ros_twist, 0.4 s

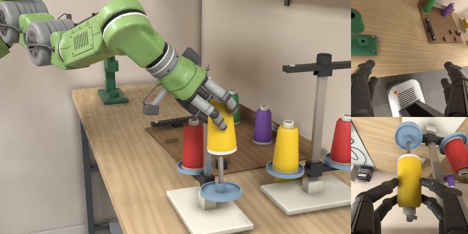R 350 -737 250, 72 -3 -69, -2 100 -6, 36, tips 19 -26 146, 18 26 146, -18 25 146, -18 -25 146. L 332 186 211, 45 -47 -76, -32 -88 35, 126, tips 18 74 147, 18 -74 147, -18 -74 147, -18 74 147. Base. Camera -117 -1440 516, 45 84 -31, 88 -47 -1

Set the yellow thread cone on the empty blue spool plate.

right_twist: {linear: {x: -0.002, y: 0.001, z: -0.018}, angular: {x: -0.07, y: 0.14, z: 0.00}}
right_gripper: {position: 0.022}
right_thumb: {thumb_x: 0.000, thumb_y: 0.000, thumb_z: 0.000}
right_index: {index_x: 0.000, index_y: 0.000, index_z: 0.000}
right_middle: {middle_x: 0.000, middle_y: 0.000, middle_z: 0.000}
right_ring: {ring_x: 0.000, ring_y: 0.000, ring_z: 0.000}
left_twist: {linear: {x: 0.000, y: 0.000, z: 0.000}, angular: {x: 0.00, y: 0.00, z: 0.00}}
left_gripper: {position: 0.126}
left_thumb: {thumb_x: 0.000, thumb_y: 0.000, thumb_z: 0.000}
left_index: {index_x: 0.000, index_y: 0.000, index_z: 0.000}
left_middle: {middle_x: 0.000, middle_y: 0.000, middle_z: 0.000}
left_ring: {ring_x: 0.000, ring_y: 0.000, ring_z: 0.000}
cmd_vel: {linear: {x: 0.000, y: 0.000}, angular: {z: 0.000}}
